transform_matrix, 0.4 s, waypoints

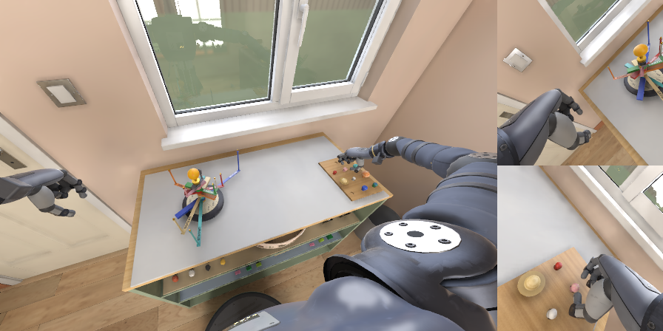R 416 -701 39, 2 0 -100, 97 25 2, 17, tips 17 24 107, 17 69 108, 7 44 74, -10 40 66, -21 39 59. L 501 252 270, 2 -1 -100, -94 33 -2, 20, tips 15 -22 125, 15 -72 126, 6 -43 74, -10 -40 66, -21 -39 60. Base. Head -26 46. Camera 123 -35 624, 63 -30 -72, -43 -90 0
right matrix: -0.246 0.969 0.024 0.416 0.969 0.246 0.005 -0.701 -0.001 0.024 -1.000 0.039; gripper: 0.017; thumb: 0.017 0.024 0.107; index: 0.017 0.069 0.108; middle: 0.007 0.044 0.074; ring: -0.010 0.040 0.066; little: -0.021 0.039 0.059
left matrix: -0.334 -0.942 0.020 0.501 -0.942 0.334 -0.010 0.252 0.003 -0.022 -1.000 0.270; gripper: 0.020; thumb: 0.015 -0.022 0.125; index: 0.015 -0.072 0.126; middle: 0.006 -0.043 0.074; ring: -0.010 -0.040 0.066; little: -0.021 -0.039 0.060
base: 0.000 0.000 0.000
head: -0.449 0.801

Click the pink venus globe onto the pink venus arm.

right matrix: -0.246 0.969 0.023 0.416 0.969 0.246 0.004 -0.702 -0.001 0.023 -1.000 0.022; middle: 0.006 0.043 0.073
left ring: -0.010 -0.040 0.065
head: -0.452 0.801
